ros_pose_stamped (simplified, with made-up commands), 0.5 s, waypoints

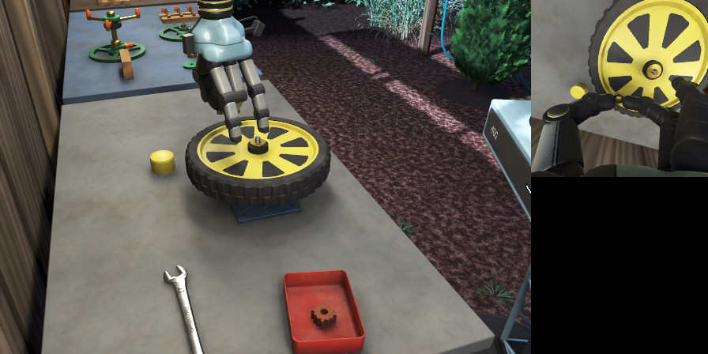R 683 -49 178, 0 0 -100, -69 73 -1, 9, tips 0 -18 158, 30 94 176, 0 14 160, -30 95 176. Camera 497 767 563, 10 -83 -54, -99 -12 0
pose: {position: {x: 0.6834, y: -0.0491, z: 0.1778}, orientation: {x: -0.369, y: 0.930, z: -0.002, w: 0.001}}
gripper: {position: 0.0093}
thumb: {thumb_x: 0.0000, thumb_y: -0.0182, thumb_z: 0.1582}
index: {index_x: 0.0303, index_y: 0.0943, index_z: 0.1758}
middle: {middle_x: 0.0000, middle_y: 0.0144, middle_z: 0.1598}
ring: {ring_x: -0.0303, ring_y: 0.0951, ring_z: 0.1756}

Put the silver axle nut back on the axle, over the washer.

pose: {position: {x: 0.6083, y: -0.0238, z: 0.1518}, orientation: {x: -0.492, y: 0.871, z: 0.004, w: -0.001}}
gripper: {position: 0.0000}
thumb: {thumb_x: 0.0000, thumb_y: -0.0122, thumb_z: 0.1550}
index: {index_x: 0.0303, index_y: 0.0944, index_z: 0.1758}
middle: {middle_x: 0.0000, middle_y: 0.0061, middle_z: 0.1555}
ring: {ring_x: -0.0303, ring_y: 0.0957, ring_z: 0.1753}
